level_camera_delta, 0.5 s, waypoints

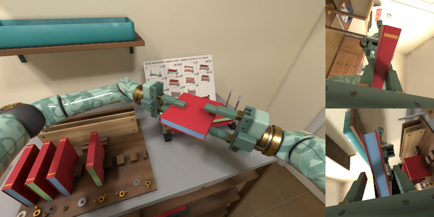R 118 244 280, -85 -1 52, -1 100 0, 57. L 53 245 324, 85 0 -53, 1 -100 1, 22. Base. Head 18 37. Camera 512, 0 60 80, 100 0 0

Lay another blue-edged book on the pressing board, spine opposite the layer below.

R502501500500500500444 L500500500501500500478 B500500500 E501500
